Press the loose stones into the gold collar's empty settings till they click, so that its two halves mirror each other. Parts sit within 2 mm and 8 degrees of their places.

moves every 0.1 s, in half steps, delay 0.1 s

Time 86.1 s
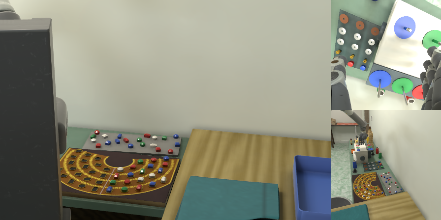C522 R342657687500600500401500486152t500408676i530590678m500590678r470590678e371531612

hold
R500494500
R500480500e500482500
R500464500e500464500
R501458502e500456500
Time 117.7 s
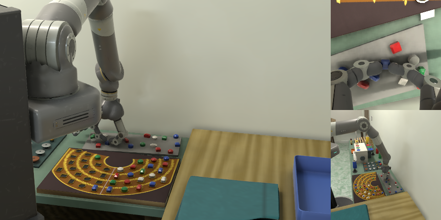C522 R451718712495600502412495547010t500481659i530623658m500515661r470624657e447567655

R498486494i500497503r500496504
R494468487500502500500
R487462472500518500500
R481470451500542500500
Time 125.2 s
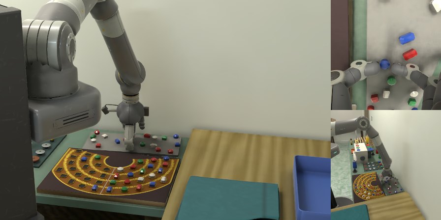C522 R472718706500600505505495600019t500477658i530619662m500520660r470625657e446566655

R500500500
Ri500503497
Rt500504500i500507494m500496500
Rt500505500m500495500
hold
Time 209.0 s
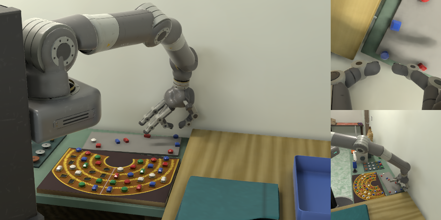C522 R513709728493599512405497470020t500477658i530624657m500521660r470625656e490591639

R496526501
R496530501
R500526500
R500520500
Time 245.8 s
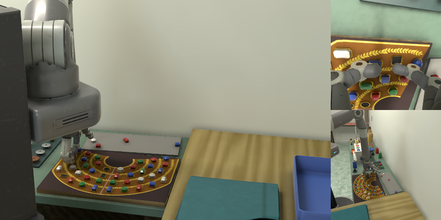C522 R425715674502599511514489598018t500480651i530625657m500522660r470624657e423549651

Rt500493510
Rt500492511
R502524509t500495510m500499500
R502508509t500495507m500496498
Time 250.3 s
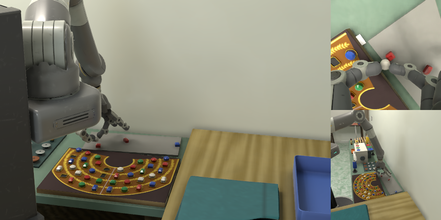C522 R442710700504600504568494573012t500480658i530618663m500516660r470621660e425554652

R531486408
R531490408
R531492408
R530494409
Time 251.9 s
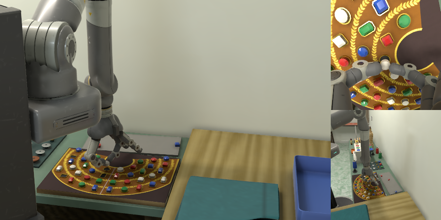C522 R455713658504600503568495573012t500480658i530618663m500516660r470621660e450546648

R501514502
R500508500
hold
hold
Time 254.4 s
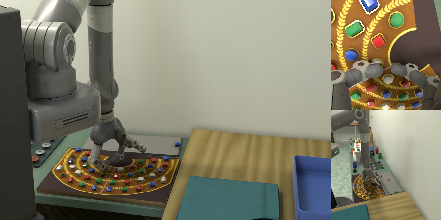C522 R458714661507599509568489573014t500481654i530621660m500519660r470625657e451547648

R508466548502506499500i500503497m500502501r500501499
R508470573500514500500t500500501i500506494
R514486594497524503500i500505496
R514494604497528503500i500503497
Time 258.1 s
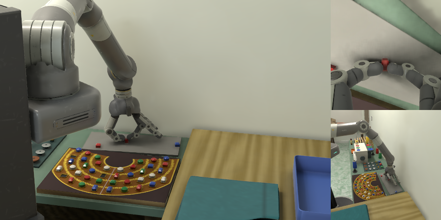C522 R467718718505600502594495534007t500482657i530621660m500512660r470620661e433576658

Ri500498502
Ri500499500
R500496500r500499501
R500492497r500498502
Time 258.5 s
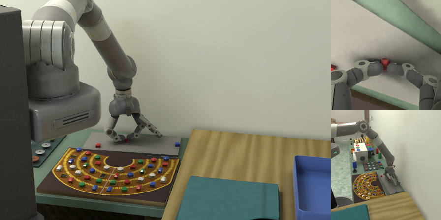C522 R467718718505600502594495534006t500483658i530619662m500512660r470620661e433576658

R498478488r500498501
R496466473500502500500r500501499
R490466446500508500500
R486476419500514500500
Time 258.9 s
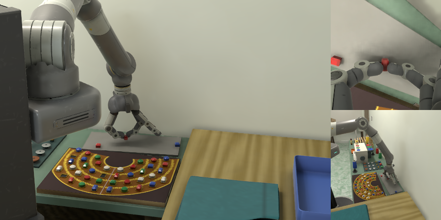C522 R466712712505600502595495532006t500483658i530615665m500512660r470617663e432566656

R486484406500520500500
R485488402497524500500
R484490403497524500500
R482488404498524501500
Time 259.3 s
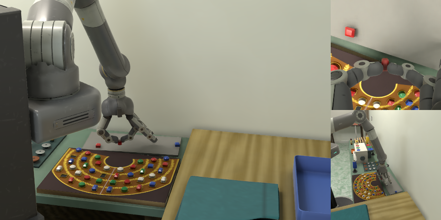C522 R463709693505600501598495518006t500483658i530615665m500512660r470618663e430556653

R484488403498526501500
R486490403498526501500
R485492404498524501500
R484494403497524500500
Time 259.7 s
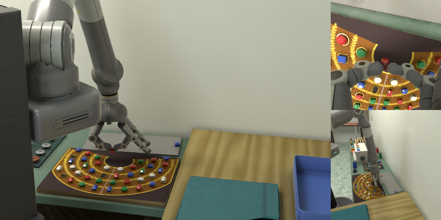C522 R458707669505600500600495496006t500483658i530615665m500512660r470618663e435543648

R484496403499522498500
R483498409500518500500
R488500425498512501500
R493502447
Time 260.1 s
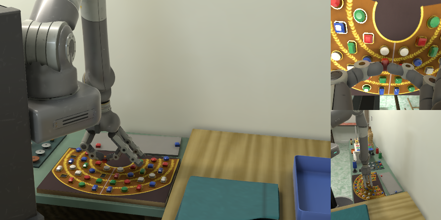C522 R454706650506600499598494482006t500483658i530615665m500512660r470618663e448538644

R493504472
R498502491
R502500499
hold
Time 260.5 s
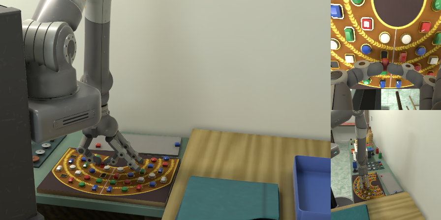C522 R454706646505600499598495482006t500483658i530615665m500512660r470618663e452539643

R500502500
R501518502
R501532502
R500534500
R499528498
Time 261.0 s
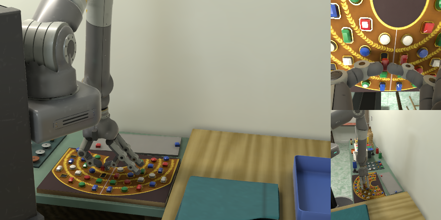C522 R454711646505600498598495482006t500483658i530615665m500512660r470618663e455544646

R500520500
R501514502
R500508500
hold
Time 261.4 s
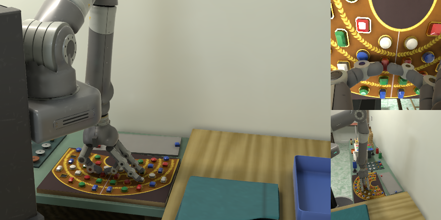C522 R454715646505600499598495482006t500483658i530615665m500512660r470618663e456547647

hold
R500500500t500501500i500503498m500499500r500501499
R500498500t500499500i500501500m500499500r500501500
Rt500498500m500502500
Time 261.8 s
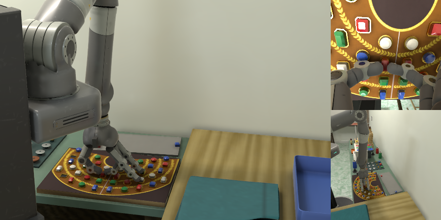C522 R454715646505600499598495482006t500483658i530616665m500512660r470618663e457547647

R500496500t500497500m500503500r500501499
R500490500t500499500i500503498m500505500r500503498
R502484499i500506495r500504497
R515486496499500493500i500507494m500502500r500504496
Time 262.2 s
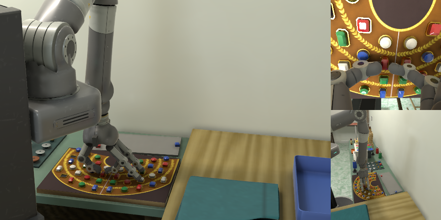C522 R454713646505600499598495482012t500481658i530618663m500516660r470621660e456545646

R527494496497500484500i500506495r500503497
R522500498i500504496r500503497e468504508
R510506500499500496500i500502498r500505496e498508504
R506516498e508516507
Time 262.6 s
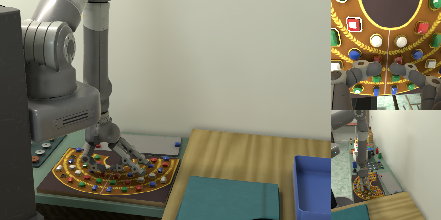C522 R458713646512599498598488482013t500481658i530623659m500517660r470620661e450545647

R502524499i500503497
R499532498i500503497
R502538499t500497504
R507534499t500494508
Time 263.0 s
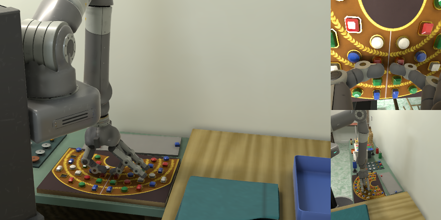C522 R457716646511599498598489482006t500486650i530619662m500516659r470625657e453548648

Rt500492511i500503497
Rt500491512
R510530497t500490513i500503497m500502502
Rt500488514i500507494
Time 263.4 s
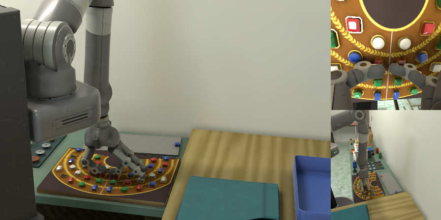C522 R457716646511599498598489482006t500487650i530618663m500516659r470625657e453548648

R510526497t500485515m500505503
R510508497t500483516i500508493m500506503
R508490501t500481517i500503497
R498476522499500496500t500481514m500503500
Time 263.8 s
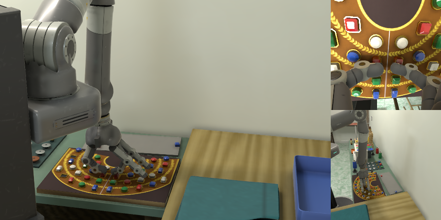C522 R459713646511599498598489482016t500481658i530625657m500520661r470625657e452546647

R485468551500498497500t500483510m500499499
R476476576500496500500
R474486593500492503500t500506494
R473494601500490503500t500511491e386526505
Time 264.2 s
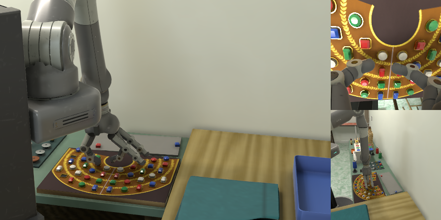C522 R455708661510599498598490485030t500467666i530625657m500520661r470625657e428544648

R470496606500490503500t500511492e416532504
R472496605500490503500t500507495e438536506
R473498607501490504500e455538508
R472502605501492504500
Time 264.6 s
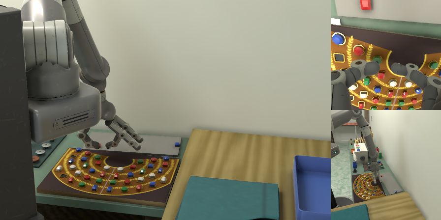C522 R449707685507600499599492493019t500478658i530625657m500520661r470625657e413552650

R472504602501492504500
R476506588503494503500
R483508568
R490506536
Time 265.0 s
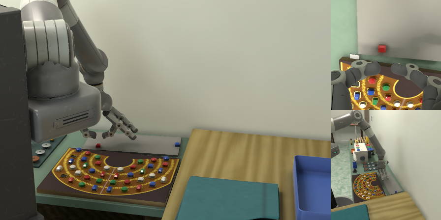C522 R444708703505600499600495497018t500478658i530625657m500520661r470625657e409560652

R497502513
hold
R502500499501498502500
hold
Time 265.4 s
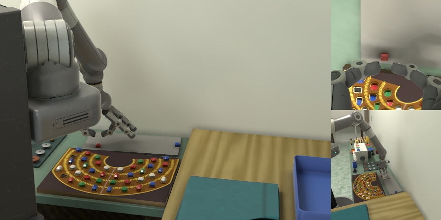C522 R443709706505600500600495497018t500478658i530625657m500520661r470625657e409562653

hold
R500512500
R500524500
R502530499
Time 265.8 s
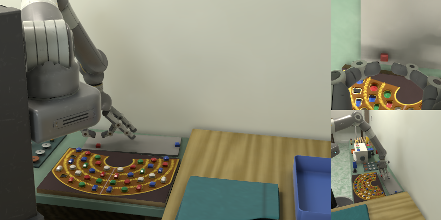C522 R443711706505600500600495498018t500478658i530625657m500520661r470625657e410563653

R500528500
R500524500
R499520498
R500512500
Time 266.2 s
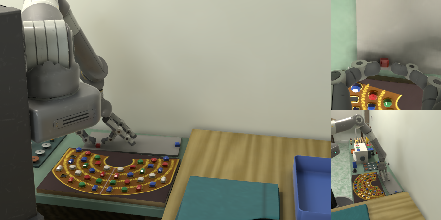C522 R443717706505600500600495497018t500478658i530625657m500520661r470625657e410568654

R500508500
hold
hold
hold
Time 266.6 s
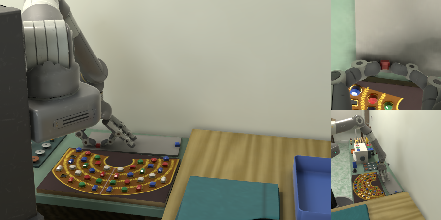C522 R443718706505600500600495497018t500478658i530625657m500520661r470625657e411570655

Rt500502500m500495499
Rt500503500m500494499
Rt500503500
Rt500504500m500495500
Rt500504500m500496500
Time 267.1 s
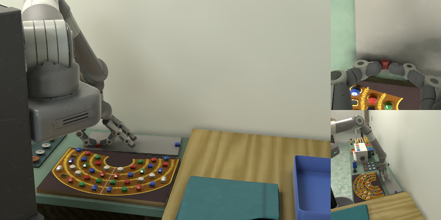C522 R443718706505600500600495497010t500481658i530625657m500515660r470625657e411570655

R502500499t500500499i500499501m500499499r500499501
Ri500497503r500497502
R502498499i500495504
R499492498r500497503
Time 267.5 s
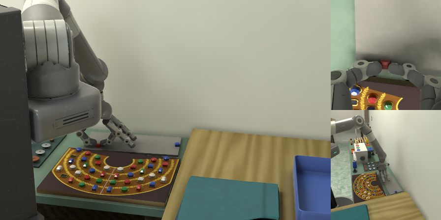C522 R443718706505600500600495498010t500480658i530623658m500514660r470623659e411570655

R492474491t500501500i500498502m500498500r500497503
R485458478500502500500i500498501
R467458452500508500500r500498502
R450466428499514498500i500498501
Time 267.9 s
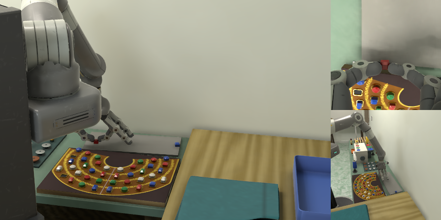C522 R441711702505600500600495496010t500480658i530619662m500514660r470620662e409564653

R441474417499518498500r500501499
R441480417500518500500
R452490431500512500500
R467498449497506500500
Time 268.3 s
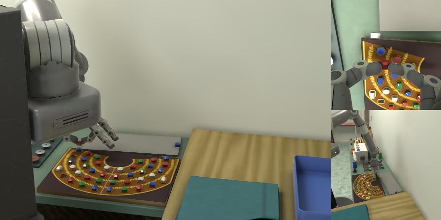C522 R428706685505600500599495484010t500480658i530618662m500514660r470618663e400551646

R482502474
R494502492498502501500
hold
hold
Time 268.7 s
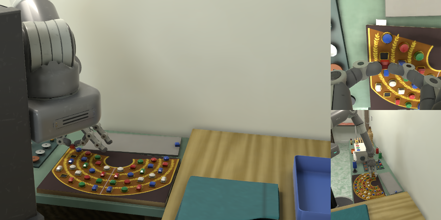C522 R425706680505600499598495481010t500480658i530618662m500514660r470618663e397549644

R500516500
R500534500
R503536500
R501528502
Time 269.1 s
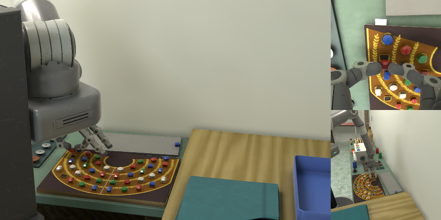C522 R425712680505600499598495481010t500480658i530618662m500514660r470617663e399553646

R500520500
R500514500
R500508500
Ri500500501m500498499
